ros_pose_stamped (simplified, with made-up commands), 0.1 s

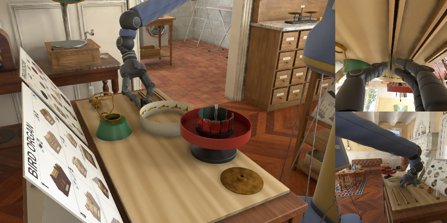R 823 -297 61, -7 67 -73, -99 -11 -1, 16, tips 0 -20 176, 15 19 178, -15 19 178. Camera 1069 731 493, -30 -86 -42, -94 33 0
pose: {position: {x: 0.8227, y: -0.2970, z: 0.0607}, orientation: {x: -0.696, y: 0.619, z: 0.267, w: 0.247}}
gripper: {position: 0.0165}
thumb: {thumb_x: 0.0000, thumb_y: -0.0202, thumb_z: 0.1762}
index: {index_x: 0.0152, index_y: 0.0188, index_z: 0.1775}
middle: {middle_x: -0.0152, middle_y: 0.0188, middle_z: 0.1784}

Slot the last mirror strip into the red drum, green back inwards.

gripper: {position: 0.0082}
thumb: {thumb_x: 0.0000, thumb_y: -0.0162, thumb_z: 0.1772}
index: {index_x: 0.0152, index_y: 0.0148, index_z: 0.1786}
middle: {middle_x: -0.0152, middle_y: 0.0128, middle_z: 0.1784}
